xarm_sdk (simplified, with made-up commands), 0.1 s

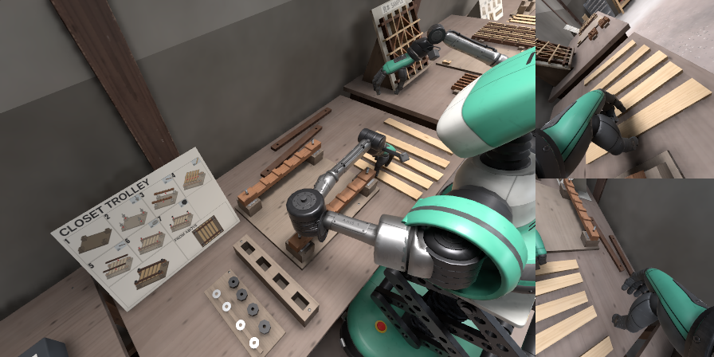R 507 -354 214, 0 1 -100, 82 58 0, 50, tips 15 15 124, 21 79 125, 4 79 125, -13 80 121, -27 81 110. L 370 -144 39, -1 0 -100, 4 100 0, 35, tips 15 -12 124, 15 -81 125, 6 -44 75, -10 -40 66, -22 -39 60. Base. Camera 127 580 758, 54 -41 -73, -69 -72 -10
right.set_servo_cartesian([507.0, -353.9, 214.0, 179.8, -0.4, 125.1])
right.set_gripper_position(440)
right.move_thumb(15.1, 14.6, 124.4)
right.move_index(20.8, 79.4, 125.3)
right.move_middle(3.9, 79.0, 125.2)
right.move_ring(-13.0, 80.2, 121.2)
right.move_little(-27.2, 81.4, 109.5)
left.set_servo_cartesian([369.6, -144.0, 39.5, -179.9, -0.3, 177.6])
left.set_gripper_position(312)
left.move_thumb(15.3, -12.1, 124.2)
left.move_index(15.4, -81.0, 125.1)
left.move_middle(6.2, -43.7, 74.7)
left.move_ring(-9.8, -40.1, 66.4)
left.move_little(-21.5, -39.4, 59.8)
base.move(0.0, 0.0, 0.0)

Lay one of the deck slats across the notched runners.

right.set_servo_cartesian([506.9, -353.8, 214.0, 179.8, -0.4, 125.1])
right.move_thumb(15.1, 14.7, 124.4)
right.move_ring(-13.0, 79.8, 121.7)
right.move_little(-27.2, 81.0, 109.5)
left.set_servo_cartesian([369.3, -142.5, 29.1, -179.9, 0.2, 177.6])
left.set_gripper_position(313)
left.move_thumb(15.4, -12.0, 124.2)
left.move_middle(6.2, -43.8, 74.0)
left.move_ring(-9.8, -40.1, 66.6)
left.move_little(-21.3, -39.5, 59.8)
base.move(0.1, 0.0, 0.0)
